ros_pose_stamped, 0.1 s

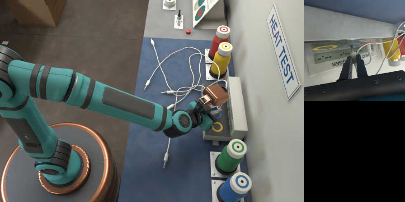R 751 203 85, 69 61 -39, -66 75 0, 12. Camera 581 -338 906, -9 55 -83, 99 15 -1
pose: {position: {x: 0.7510, y: 0.2026, z: 0.0853}, orientation: {x: -0.297, y: 0.780, z: 0.194, w: 0.515}}
gripper: {position: 0.0121}

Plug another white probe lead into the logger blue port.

pose: {position: {x: 0.7508, y: 0.2027, z: 0.0731}, orientation: {x: -0.297, y: 0.781, z: 0.194, w: 0.515}}
gripper: {position: 0.0000}
